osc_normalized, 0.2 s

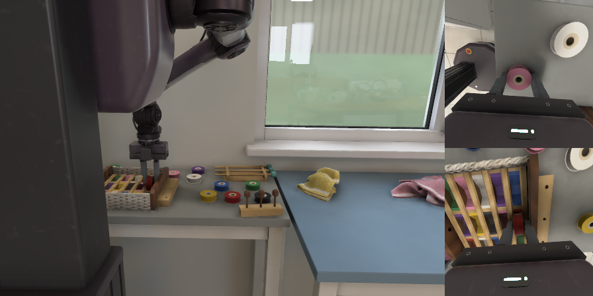R 448 -4 50, 0 0 -100, -1 -100 0, 24. L 352 250 14, 0 0 -100, 100 -1 0, 50. Camera -468 -228 411, 96 0 -27, 0 -100 1

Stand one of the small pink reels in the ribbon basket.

[0.002, 0.001, 0.006, 0.000, 0.000, 0.000, 0.41, 0.000, -0.001, 0.004, -0.003, 0.003, 0.000, 0.26]
